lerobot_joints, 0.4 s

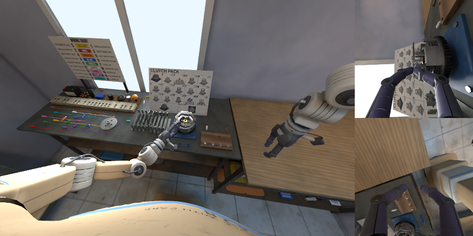R joints 111 46 -117 112 -73 8 -4, 362 -324 992, 0 0 -100, -92 38 0, 27, tips 0 -22 146, 0 22 146. L joints 29 19 -89 69 48 0 47, 501 57 909, 86 -50 0, 0 0 -100, 0, tips 0 6 144, 0 -7 146. Torso joints 575. Base. Head 8 49. Camera 94 10 1441, 64 9 -76, 14 -99 0
{"right_j1.pos": 110.5, "right_j2.pos": 46.3, "right_j3.pos": -117.5, "right_j4.pos": 112.2, "right_j5.pos": -72.9, "right_j6.pos": 7.9, "right_j7.pos": -3.6, "right_grip.pos": 22, "right_thumb_x.pos": 0.0, "right_thumb_y.pos": -22.2, "right_thumb_z.pos": 145.8, "right_index_x.pos": 0.0, "right_index_y.pos": 21.7, "right_index_z.pos": 146.5, "left_j1.pos": 29.3, "left_j2.pos": 18.5, "left_j3.pos": -89.0, "left_j4.pos": 68.9, "left_j5.pos": 48.3, "left_j6.pos": 0.3, "left_j7.pos": 47.1, "left_grip.pos": 0, "left_thumb_x.pos": 0.0, "left_thumb_y.pos": 6.0, "left_thumb_z.pos": 144.4, "left_index_x.pos": 0.0, "left_index_y.pos": -6.7, "left_index_z.pos": 145.5, "t1.pos": 575.3, "forward.pos": 0.0, "left.pos": 0.0, "turn_left.pos": 0.0, "pan.pos": 7.9, "tilt.pos": 49.2}

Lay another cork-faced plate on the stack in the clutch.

{"right_j1.pos": 110.5, "right_j2.pos": 46.3, "right_j3.pos": -117.5, "right_j4.pos": 112.2, "right_j5.pos": -72.9, "right_j6.pos": 7.9, "right_j7.pos": -3.6, "right_grip.pos": 22, "right_thumb_x.pos": 0.0, "right_thumb_y.pos": -21.3, "right_thumb_z.pos": 145.3, "right_index_x.pos": 0.0, "right_index_y.pos": 21.9, "right_index_z.pos": 146.3, "left_j1.pos": 29.5, "left_j2.pos": 19.2, "left_j3.pos": -88.8, "left_j4.pos": 71.9, "left_j5.pos": 46.7, "left_j6.pos": -3.9, "left_j7.pos": 46.3, "left_grip.pos": 0, "left_thumb_x.pos": 0.0, "left_thumb_y.pos": -20.4, "left_thumb_z.pos": 127.7, "left_index_x.pos": 0.0, "left_index_y.pos": 32.8, "left_index_z.pos": 115.1, "t1.pos": 575.3, "forward.pos": 0.0, "left.pos": 0.0, "turn_left.pos": 0.0, "pan.pos": 7.8, "tilt.pos": 49.3}
